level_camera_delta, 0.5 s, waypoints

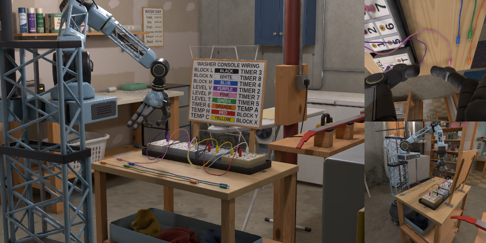R -138 439 2538, -13 98 14, -80 -2 -60, 21, tips 0 -23 158, 30 125 157, 0 21 160, -30 119 162. Base. Camera 607, 0 16 99, 100 1 0

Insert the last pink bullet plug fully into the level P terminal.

R357536522495483503499t500500500i500499501m500500501r500506495 B500500500
